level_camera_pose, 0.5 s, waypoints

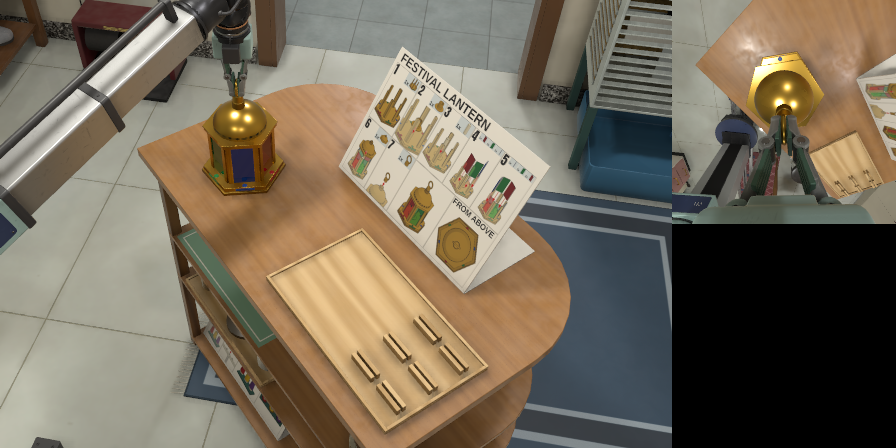R -173 980 1225, 0 100 0, 100 0 1, 5. Camera 2028, 2 75 66, 100 -2 0
R457745556500600500600500501005

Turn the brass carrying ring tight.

R456745556500600500591500459000
